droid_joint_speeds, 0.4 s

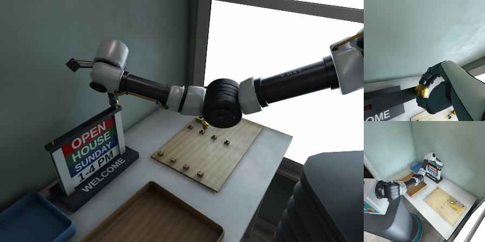R joints 50 21 52 -21 -89 65, 571 -524 255, 0 0 -100, 14 -99 0, 22, tips 14 27 124, 23 65 125, 6 64 124, -10 41 58, -22 41 53. Torso joints 456. Base. Camera 438 218 698, -11 -81 -58, -99 11 3

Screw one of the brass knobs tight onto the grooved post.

[0.21, -0.06, -0.39, -0.17, -0.06, 0.38, 0.93, 0.004, 0.033, -0.015, -0.002, -0.014, -0.003, -0.001, -0.013, -0.005, -0.002, 0.003, -0.004, 0.000, 0.001, -0.003, 0.000, 0.000, 0.000, 0.000]
